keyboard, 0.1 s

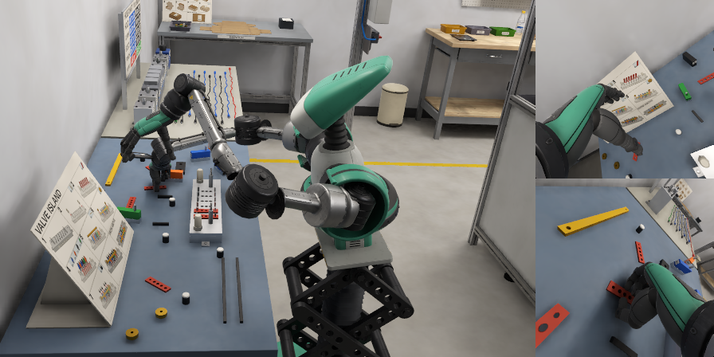R -335 901 1715, 0 100 -1, -26 1 97, 7, tips 18 30 106, 18 61 108, 6 43 73, -10 40 64, -22 39 59. L -272 595 1321, 0 100 0, 100 0 9, 96, tips 15 12 123, 21 -106 124, 4 -106 125, -13 -107 122, -28 -104 102. Base. Camera 897, 3 44 90, 100 -7 0

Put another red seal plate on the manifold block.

R> r3 x7 thumb 0 1 0 index 1 -2 0 middle 0 0 -2 ring 0 0 -2 little 1 0 -1
